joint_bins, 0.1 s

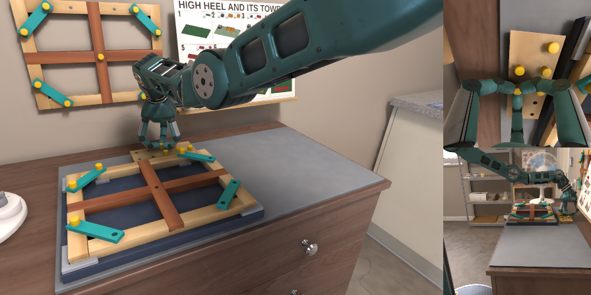R joints 12 54 37 -27 -60 -135, 674 -167 30, 0 0 -100, -65 76 0, 10, tips 0 -13 135, 12 7 135, -11 7 135. Torso joints 710. Base. Camera 102 296 386, 55 -71 -44, -78 -62 3

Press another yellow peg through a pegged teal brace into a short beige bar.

128 128 127 128 128 128 12 128 128 128 128 128 128 128 128 128 135 128 128 128
